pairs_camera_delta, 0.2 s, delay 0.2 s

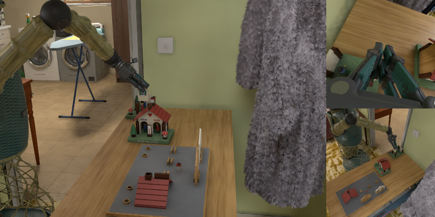R -99 -111 1841, 74 66 10, -16 33 -93, 5. Camera 1469, -2 -94 -33

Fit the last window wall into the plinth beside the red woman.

position x=+1 y=+7 z=+2 rotation rx=+0.0 ry=+0.1 rz=+0.1 grip=-5
